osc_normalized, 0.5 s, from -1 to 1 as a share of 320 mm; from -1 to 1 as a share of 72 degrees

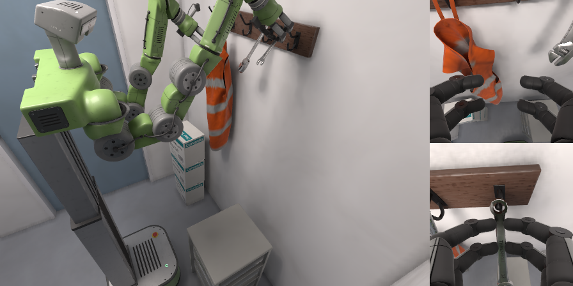R 693 -231 1669, 75 1 -66, -1 -100 -2, 7, tips 18 -13 130, 18 10 130, -18 12 130, -18 -12 130. L 572 99 1588, 75 -2 -66, -8 -99 -7, 44, tips 18 31 130, 18 -30 130, -18 -30 130, -18 30 130. Camera 83 -819 1824, 41 67 -62, 87 -50 2

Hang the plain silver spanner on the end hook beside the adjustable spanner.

[0.042, -0.001, -0.050, 0.000, -0.029, 0.001, 1.00, 0.000, 0.000, 0.000, 0.000, 0.000, 0.000, 0.000, 0.000, 0.000, 0.000, 0.000, 0.000, 0.000, 0.000, 0.000, 0.000, 0.000, 0.000, 0.29, 0.000, 0.000, 0.000, 0.000, 0.000, 0.000, 0.000, 0.000, 0.000, 0.000, 0.000, 0.000]
